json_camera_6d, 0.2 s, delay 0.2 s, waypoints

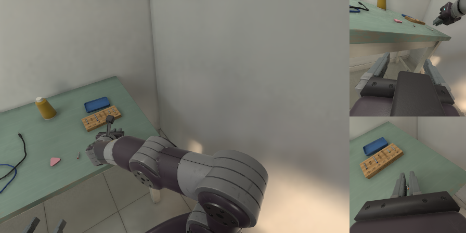R -245 66 803, -4 -21 98, 100 -3 4, 13. L -435 366 644, 11 -62 77, 99 -1 -15, 94. Camera 1477, 0 -69 -73
{"right": {"position": [-0.245, 0.066, 0.803], "rotation": [-0.024, -0.977, -0.212, 0.999, -0.033, 0.038], "gripper": 0.013}, "left": {"position": [-0.435, 0.366, 0.644], "rotation": [-0.105, -0.783, -0.613, 0.988, -0.011, -0.154], "gripper": 0.094}}

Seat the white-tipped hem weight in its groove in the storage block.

{"right": {"position": [-0.233, 0.079, 0.803], "rotation": [0.002, -0.979, -0.202, 1.000, 0.004, -0.013], "gripper": 0.013}, "left": {"position": [-0.434, 0.366, 0.645], "rotation": [-0.103, -0.783, -0.613, 0.988, -0.011, -0.152], "gripper": 0.094}}
